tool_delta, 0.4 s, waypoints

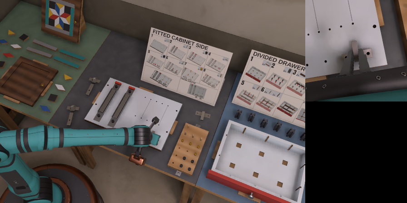R -18 1382 644, 18 89 42, 92 0 -40, 13. Camera 1425, -1 85 52, 100 1 0

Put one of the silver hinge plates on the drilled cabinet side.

R498499504500500500488
